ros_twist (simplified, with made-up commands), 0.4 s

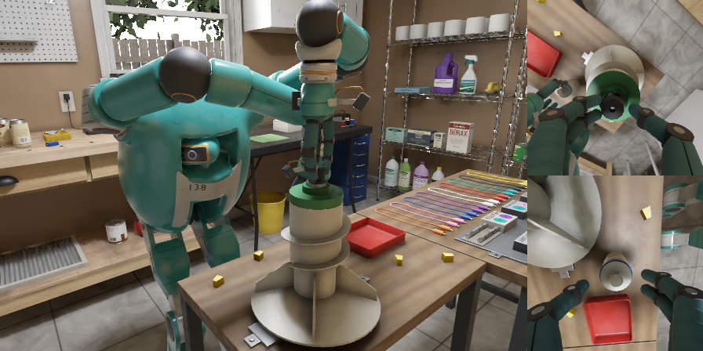R 407 135 124, -1 0 -100, -100 0 1, 72, tips 0 -45 145, 12 44 146, -12 44 146. L 555 8 290, -1 0 -100, 57 -82 -1, 37, tips 0 27 145, 12 -26 146, -12 -26 146. Base. Camera 993 -393 459, -80 53 -29, 56 83 -3

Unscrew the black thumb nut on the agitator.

right_twist: {linear: {x: 0.000, y: 0.000, z: 0.000}, angular: {x: 0.00, y: 0.00, z: 0.00}}
right_gripper: {position: 0.073}
right_thumb: {thumb_x: 0.000, thumb_y: 0.000, thumb_z: 0.000}
right_index: {index_x: 0.000, index_y: 0.000, index_z: 0.000}
right_middle: {middle_x: 0.000, middle_y: 0.000, middle_z: 0.000}
left_twist: {linear: {x: -0.005, y: 0.001, z: 0.001}, angular: {x: -0.02, y: 0.01, z: -2.24}}
left_gripper: {position: 0.037}
left_thumb: {thumb_x: 0.000, thumb_y: 0.000, thumb_z: 0.000}
left_index: {index_x: 0.000, index_y: 0.000, index_z: 0.000}
left_middle: {middle_x: 0.000, middle_y: 0.000, middle_z: 0.000}
cmd_vel: {linear: {x: 0.000, y: 0.000}, angular: {z: 0.000}}
